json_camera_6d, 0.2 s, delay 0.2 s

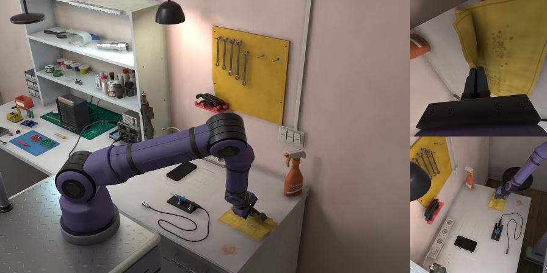R 178 299 1697, 35 52 78, -53 80 -29, 2. Camera 1167, -1 -86 -51
{"arm": {"position": [0.178, 0.299, 1.697], "rotation": [0.775, 0.306, -0.552, -0.525, 0.798, -0.294], "gripper": 0.002}}

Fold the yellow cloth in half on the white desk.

{"arm": {"position": [0.137, 0.333, 1.660], "rotation": [0.775, 0.309, -0.552, -0.468, 0.867, -0.171], "gripper": 0.000}}
